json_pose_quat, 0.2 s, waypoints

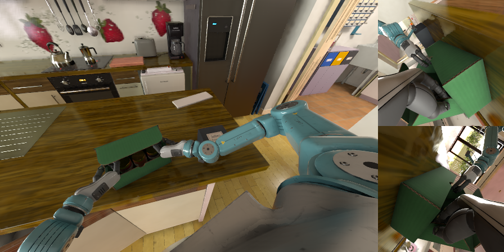R 466 -131 103, 98 3 -20, -3 100 0, 0, tips 15 41 123, 22 53 125, 5 54 124. L 464 85 103, 98 -2 -20, 2 100 0, 0, tips 15 -38 124, 22 -53 125, 4 -54 124. Base. Head -32 43. Camera 95 -44 521, 63 -39 -68, -52 -85 0
{"right": {"position": [0.466, -0.131, 0.103], "rotation": [0.634, -0.011, 0.773, 0.012], "gripper": 0.000, "thumb": [0.015, 0.041, 0.123], "index": [0.022, 0.053, 0.125], "middle": [0.005, 0.054, 0.124]}, "left": {"position": [0.464, 0.085, 0.103], "rotation": [0.634, 0.006, 0.773, -0.007], "gripper": 0.000, "thumb": [0.015, -0.038, 0.124], "index": [0.022, -0.053, 0.125], "middle": [0.004, -0.054, 0.124]}, "base": [0.000, 0.000, 0.000], "head": [-0.552, 0.744]}

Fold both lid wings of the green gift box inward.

{"right": {"position": [0.467, -0.131, 0.102], "rotation": [0.632, -0.011, 0.775, 0.011], "thumb": [0.017, 0.061, 0.114], "index": [0.020, 0.037, 0.117], "middle": [0.004, 0.049, 0.122]}, "left": {"position": [0.465, 0.085, 0.102], "rotation": [0.632, 0.007, 0.775, -0.005], "gripper": 0.003, "thumb": [0.015, -0.037, 0.124], "index": [0.020, -0.056, 0.125], "middle": [0.004, -0.056, 0.124]}}
